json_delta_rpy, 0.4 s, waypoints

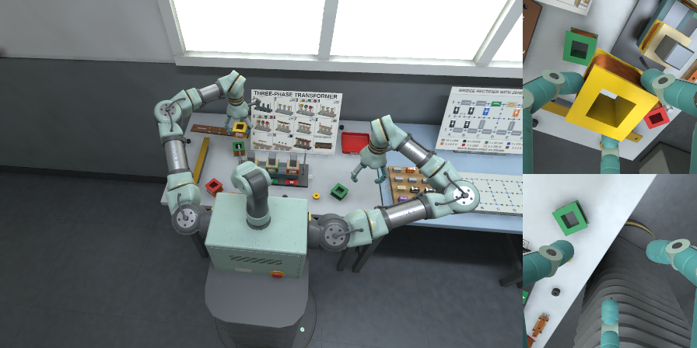R 334 -362 250, 0 0 -100, -100 -1 0, 72, tips 0 -44 147, 38 22 146, -38 22 147. L 564 151 223, 0 -1 -100, -54 -84 1, 59, tips 0 39 146, 29 -17 146, -35 -19 146. Base. Camera -364 -79 1175, 58 9 -81, 11 -99 -3

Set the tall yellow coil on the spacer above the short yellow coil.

{"right": {"position": {"x": -1.1, "y": 0.2, "z": 0.5}, "rotation": {"roll": 0.0, "pitch": -0.1, "yaw": 0.0}, "grip": 0.51, "thumb": {"thumb_x": 0.0, "thumb_y": -0.8, "thumb_z": 0.0}, "index": {"index_x": 0.0, "index_y": 0.1, "index_z": -0.1}, "middle": {"middle_x": -0.9, "middle_y": -0.1, "middle_z": 0.1}}, "left": {"position": {"x": -63.5, "y": -46.7, "z": 41.6}, "rotation": {"roll": 0.2, "pitch": 0.0, "yaw": 1.6}, "grip": 0.31, "thumb": {"thumb_x": 0.0, "thumb_y": -15.3, "thumb_z": -3.7}, "index": {"index_x": -11.1, "index_y": 6.9, "index_z": -4.0}, "middle": {"middle_x": 16.7, "middle_y": 14.1, "middle_z": -6.0}}}
